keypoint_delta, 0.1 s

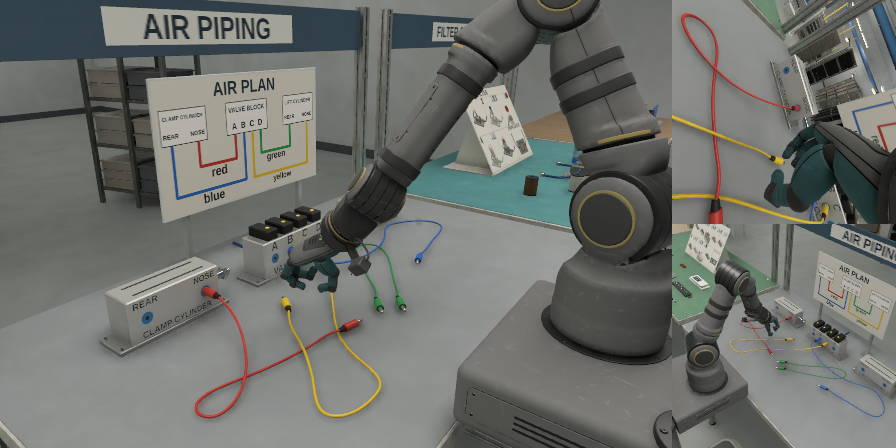R -34 381 718, 8 95 30, -97 0 26, 10, tips 15 23 90, 15 56 92, 5 37 62. Base. Camera 450, 0 35 94, 100 -1 0

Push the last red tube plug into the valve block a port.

R533519507526497478529497504t500499500i500500500m500500500 B500500500
